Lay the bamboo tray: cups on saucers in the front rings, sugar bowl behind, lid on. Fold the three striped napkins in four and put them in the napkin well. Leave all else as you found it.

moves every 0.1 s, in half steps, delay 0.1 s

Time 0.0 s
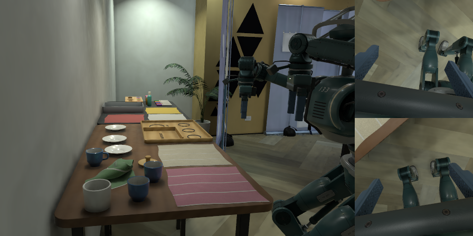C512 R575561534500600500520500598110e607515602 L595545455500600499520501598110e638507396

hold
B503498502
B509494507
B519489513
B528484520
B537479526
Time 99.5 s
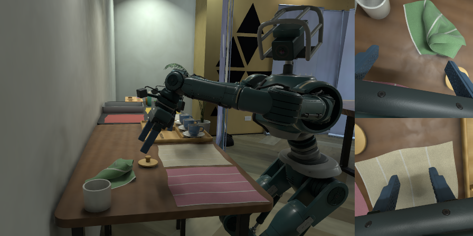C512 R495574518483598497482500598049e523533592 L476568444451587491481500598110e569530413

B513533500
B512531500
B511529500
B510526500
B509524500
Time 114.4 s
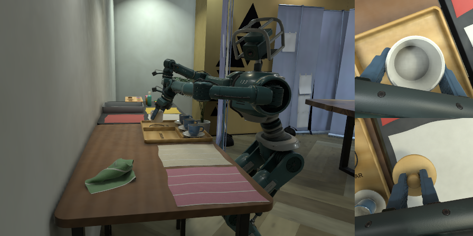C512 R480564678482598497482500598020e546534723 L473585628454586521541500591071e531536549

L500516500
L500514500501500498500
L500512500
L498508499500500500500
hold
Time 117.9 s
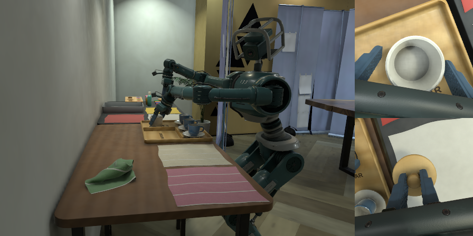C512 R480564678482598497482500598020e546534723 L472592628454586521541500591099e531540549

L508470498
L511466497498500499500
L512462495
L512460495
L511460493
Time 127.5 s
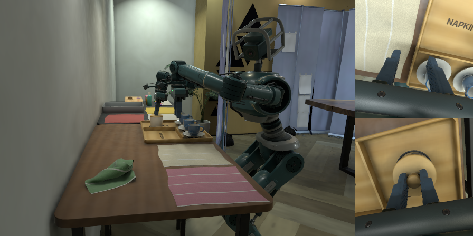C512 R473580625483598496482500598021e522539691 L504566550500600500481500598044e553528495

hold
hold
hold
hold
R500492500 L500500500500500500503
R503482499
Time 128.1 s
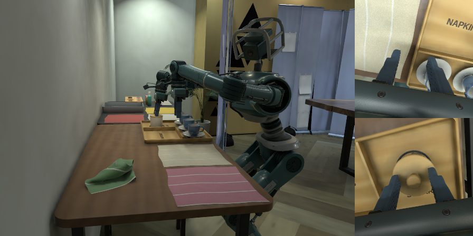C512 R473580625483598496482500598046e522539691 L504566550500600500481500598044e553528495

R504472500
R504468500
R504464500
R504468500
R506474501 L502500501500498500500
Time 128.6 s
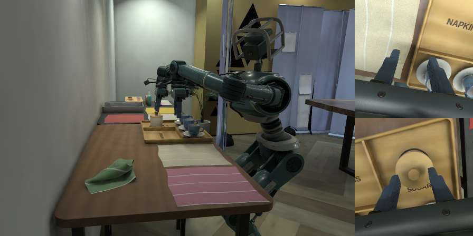C512 R474573625483598496482500598046e522535691 L504566550500600500481500598047e553528495

R506482501 L502502501500496500500
R506492501501502498500 L503502502500492500500
R509498501501504498500 L505502503500488500500
R512502500501506498500 L509502505500486500500
R513502501500508500500 L510504506500484500500
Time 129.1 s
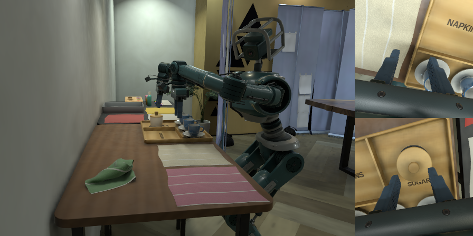C512 R476569625483599497483500599046e522534691 L505566550500600500476500597047e553528495

R515502502500512500500 L511504509500480500500
R516500500498514499500 L513504510500476500500
R518500501499516497500 L514504511500474500500
R521502501499518497500 L515506509500472500500
R521502501499520497500 L517506510500470500500
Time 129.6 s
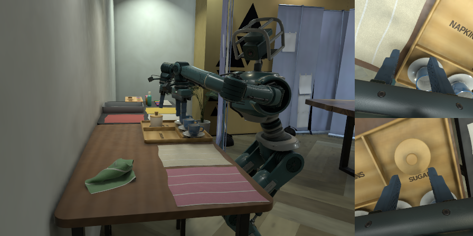C512 R480569626484599498494501600046e522534692 L508567552500600500457500590047e554528495

R523502500498524499500 L518506513500468500500
R526500499498526499500 L518504513500466500500
R526502499498526496500 L519506511500466500500
R527502497498526496500e505486508 L519506511500464500500
R529502499498528496500e507478511 L518506513498464499500
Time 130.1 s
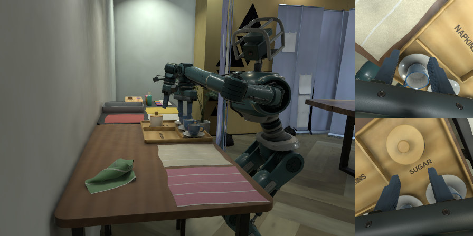C512 R487569626486599500516502599046e523534693 L513569556500600500432500574047e554528494

R529500499498530496500 L520506514498464499500
R528502500498532496500 L520508514500464500500
R529502499499532497500 L520508514500464500500
R531502500498532499500 L520506514500464500500
R532500498497532498500 L520506514500466500500e502490501
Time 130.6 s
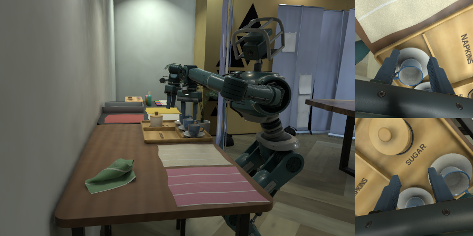C512 R494570626489599502543503590046e524531695 L518571559500600500411500547047e554527494

R531502500498532496500 L519506511500466500500
R529502499498532496500 L517506510500468500500
R529502499498532496500 L516506512500470500500
R530502497498532496500e505486508 L516504512500470500500
R530502497498532496500e506476506 L514504511500472500500
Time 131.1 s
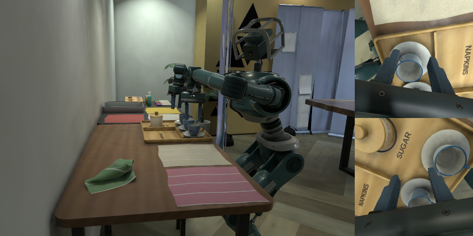C512 R502570625492600503568503573046e524531696 L523573562500600500402500518047e554526495

R529502499497532498500e508478507 L514504508500476500500
R528502500497530498500 L514506508500478500500
R526502499498530496500 L511504509500480500500
R525500496498528496500 L509502508500482500500
R525502496498526496500 L507502504500488500500
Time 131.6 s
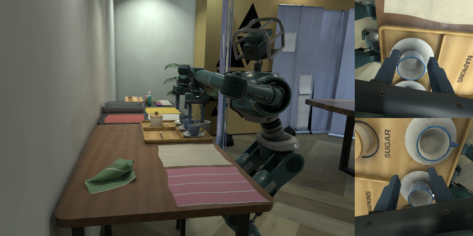C512 R510571625496600502587502550046e526527698 L527574565500600500400500494047e554525495

R524502498498526499500 L505502503500492500500
R522502499498524499500 L503502502500494500500
R519500500499522497500 L502500501
R517500499498520496500
R515500498498518499500
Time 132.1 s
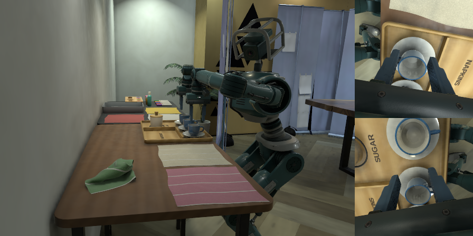C512 R516571625498600501596501528046e526527698 L528574566500600500401500487047e554525495

R514502499498516499500
R513502498499514497500
R510502499499510497500
R507500500500508500500
R504500500
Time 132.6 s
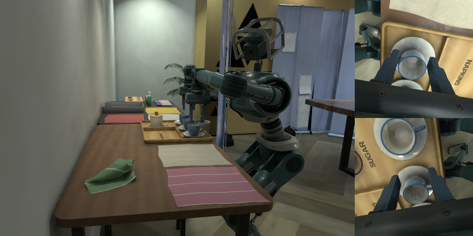C512 R520572624500600500599500515046e527527699 L528574566500600500401500487047e554525495

hold
hold
hold
B500502500
B499506501
B498511501
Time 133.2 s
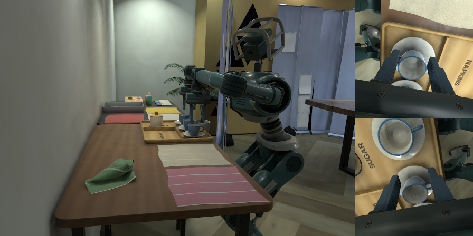C512 R521572624500600500599500513046e527527699 L528574565500600500401500487047e554525495

B498515502
B498519502
B497523502
B497527503
B496530504
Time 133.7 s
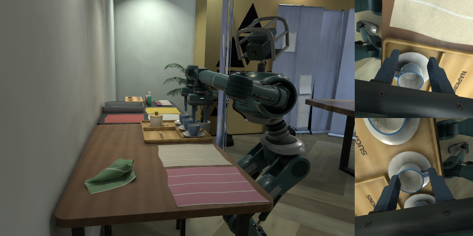C512 R523572614500600500599500513046e528527690 L531574555500600500401500486047e557525486

B496532504
B496534503
B496536503
B495538504
B495538505
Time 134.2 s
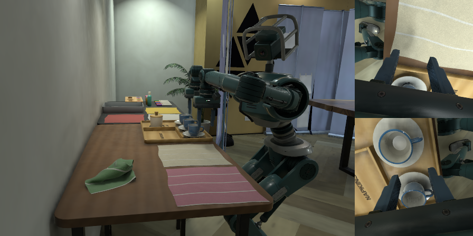C512 R527572595500600500599500515046e532527671 L536574536500600500401500485047e563525469

L500500500 B495538505
B495538504
B495537504
B495535504
B496534504
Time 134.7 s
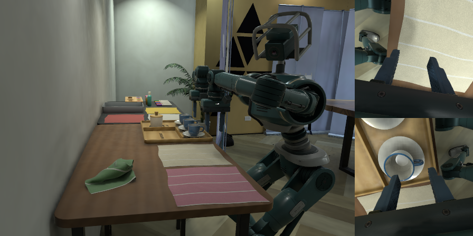C512 R533572573500600501599500517046e536527650 L543574515500600500401500483047e570525448

B496531503
B497528503
B497525503
B497521502
B497517502
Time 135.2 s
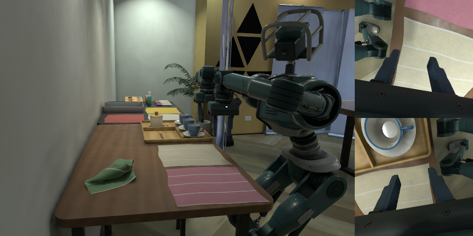C512 R537572557500600501598500518046e539527633 L548574499500600500402500482047e577525431

B498513501
B499509501
B500505501
hold
hold
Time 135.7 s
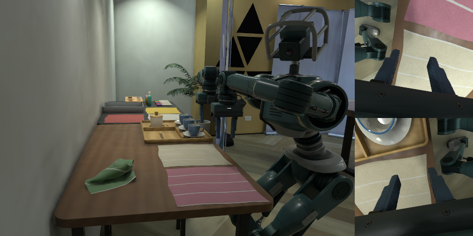C512 R539572552500600501598500518046e541527627 L550574493500600500402500481047e579525425

R500502500 L500502500
R501510498 L500510500
R500520496 L498518499
R500530496 L498528499
R501536494 L498534499
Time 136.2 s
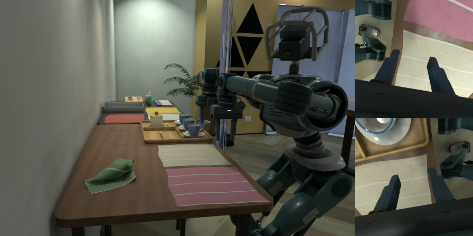C512 R539575551500600501598500518046e541528626 L549577494500600500402500482047e579526425

R501544491 L498538499
R501546491 L497540498
R500546493 L497542498
R500546493 L496542500
R502544492 L498540499
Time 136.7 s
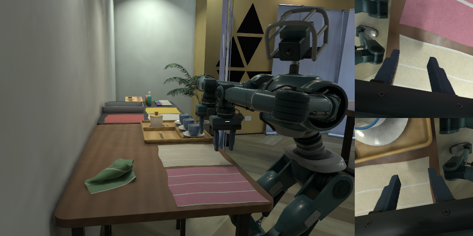C512 R539586549500600501598500518046e539534625 L549587493500600500402500482047e578531424

R501542494 L498538499
R500536496 L498532499
R499528497 L498526499
R501522498 L500522500
R500520500 L500520500
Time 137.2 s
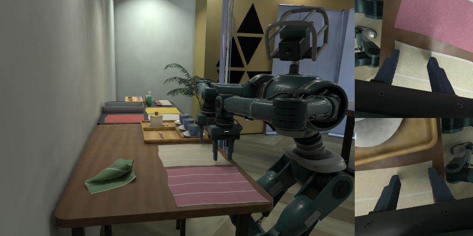C512 R539596548500600501598500518046e538539623 L548596493500600500402500482047e578536424

R500516500 L500516500
R500510500 L500510500
R500506500 L500506500
R500502500 L500502500
L500502500500500500497
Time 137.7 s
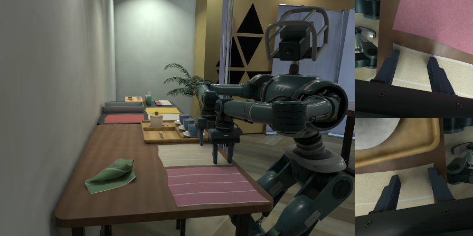C512 R539599548500600500598500518046e538541623 L548599493500600500402500482047e578538424

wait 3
R500502500
R500504500 L500504500
L500504500500500500503
R500506500 L500506500
hold
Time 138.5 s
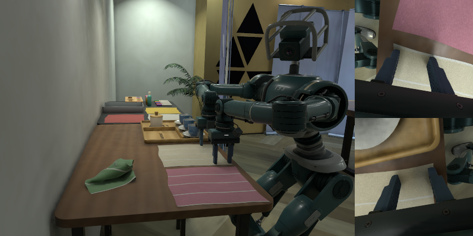C512 R539599548500600500598500518046e538541623 L548599493499600500402499482047e578538424

L501506498498500499497
hold
L500506500
hold
hold
R500506500500500500494 L500504500501500498497
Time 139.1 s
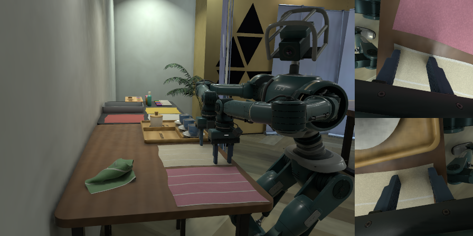C512 R539599548500600500598500518046e538541623 L548599493500600499402500482044e577538425

hold
L500506500
L500506500500500500500
R499506502500500500495 L501506498500500500494
hold
hold
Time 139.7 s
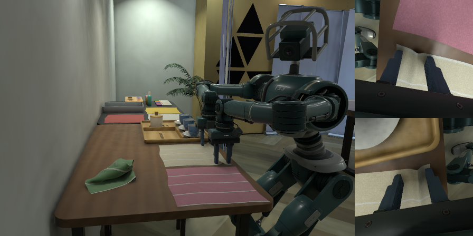C512 R540599548500600500598500518036e538541623 L548599493499600500402499482036e578538424

hold
R499506502500500500495 L500506500500500500496
hold
hold
hold
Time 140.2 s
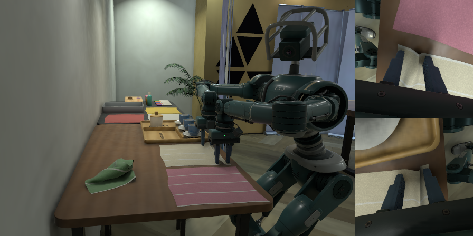C512 R540599548500600500598500518031e539541624 L548599493499600500402499482032e578538424

R500506500500500500495 L500506500499500497495
hold
L500506500500500500500
R500508500
R500508500500500500495 L501506498500500500495
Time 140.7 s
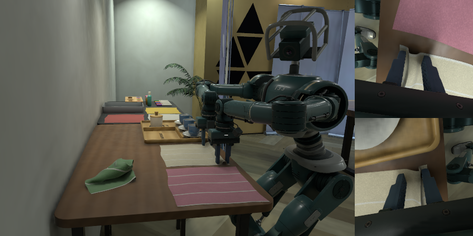C512 R540599548500600500598500518027e539541624 L548599493499600500402499482027e578538424

hold
R499506502
hold
R497506501502500501495 L500506500498500499495
hold
R500508500500500500500
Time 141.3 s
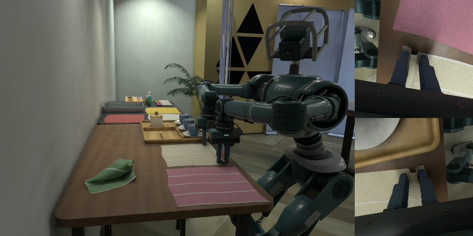C512 R539599548500600500598500518018e538541624 L548599493499600500402499482018e578538424

L498506499501500498500
R500506500500500500495 L498506499501500498495
hold
hold
hold
R499506502500500500494 L501506498500500500493
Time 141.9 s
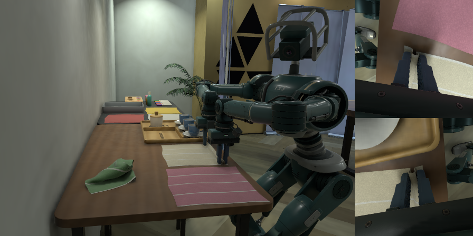C512 R540599548500600500598500518013e538541624 L548599493500600500402500482013e578538424

R499506502500500500494 L501506498500500500493
R499508502500500500495 L501506498500500500495
R499506502500500500495 L501506498498500499495
R499506502500500500495 L500506500498500499495
hold
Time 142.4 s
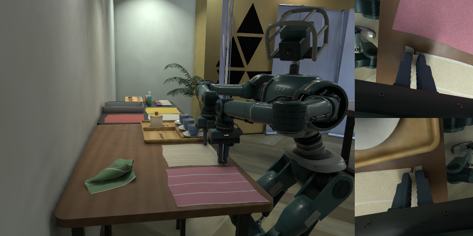C512 R540599548500600499598500518010e539541624 L548599493499600500402499482010e578538424

L501508498
hold
L501506498
R499508502
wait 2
R499502502503500499500 L500500500501500498500
R499496502 L500494500
R497490501503500499500 L498488499
R498484499 L498484499
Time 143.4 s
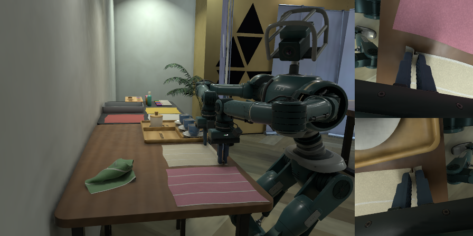C512 R539599548500600500598500518010e538541624 L548598493500600500402500482010e578538424

R497482498 L497482498
R494480499 L494480499
R491476499 L491476499
R489474498 L489474498
R483472497 L485472498
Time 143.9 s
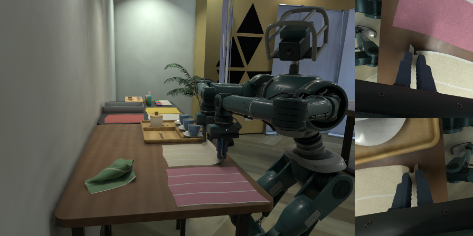C512 R538594548500600501598499518010e538538623 L547593493500600500402500482010e578535424

R479470497 L480470498
R473470495 L473470498
R468470495 L468470495
R461472495 L460472493501500498500
R455476494 L456476492
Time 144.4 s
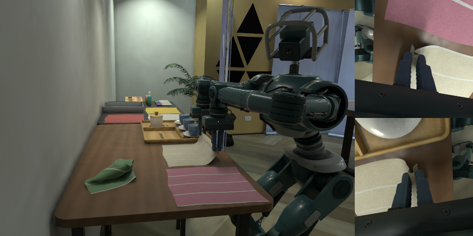C512 R532586547500600501598499518010e538535622 L541585492500600500402500482010e576532426

R450482494 L453482493
R446488493 L447488492
R446496493 L447496492
R446502493 L447504492
R449510493 L449512493
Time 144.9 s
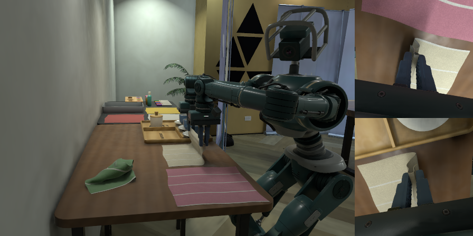C512 R518581545501600501598499518010e536533617 L528581490501600500402501482010e573531430

R453518493 L453518493
R459522494 L460522493
R464524497 L466524494
R472526497 L473528495
R476528497 L476528497
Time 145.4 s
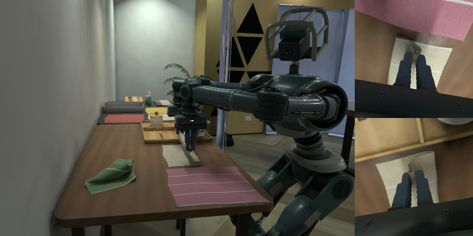C512 R506586543500600501598499518010e535536612 L516586488501600500402501482010e568533435

R482528499 L483526497
R487526499 L488526497
R491524499 L490524497
R494520499 L494520499e498500503
R496518500 L496518500
